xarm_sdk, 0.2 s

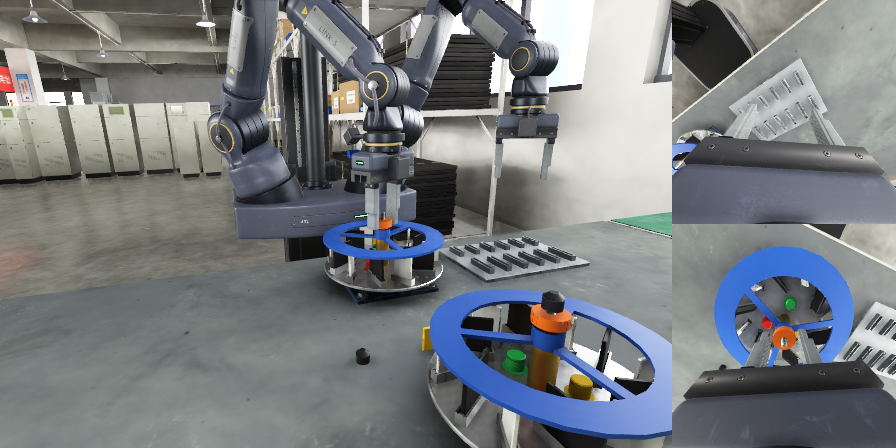R 390 24 119, 0 -1 -100, -41 91 -1, 39. L 332 367 171, 0 0 -100, 62 78 0, 77. Base. Camera 976 -228 296, -92 26 -28, 28 96 -3
right.set_servo_cartesian([390.3, 23.8, 118.6, -179.7, -0.2, -155.5])
right.set_gripper_position(302)
left.set_servo_cartesian([332.5, 366.9, 171.4, -179.8, 0.0, 141.5])
left.set_gripper_position(596)
base.move(0.0, 0.0, 0.0)

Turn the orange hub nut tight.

right.set_servo_cartesian([390.0, 23.2, 118.6, -179.7, -0.2, -126.4])
left.set_servo_cartesian([332.3, 366.8, 171.5, -179.9, 0.0, 141.5])
